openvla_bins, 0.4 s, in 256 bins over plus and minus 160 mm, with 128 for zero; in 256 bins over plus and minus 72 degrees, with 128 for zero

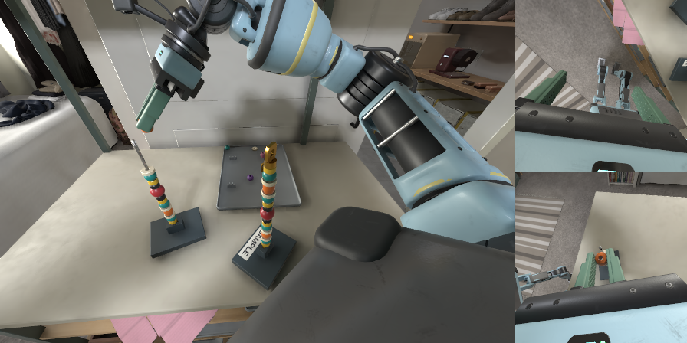R -192 -88 318, -61 76 23, -46 -58 67, 20. L -267 174 65, 0 76 65, 73 -44 52, 110. Base. Head -43 40. Camera 463, 0 -76 -65

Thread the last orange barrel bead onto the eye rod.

126 130 126 128 128 128 32 128 128 128 128 128 128 255 128 128 128 128 128
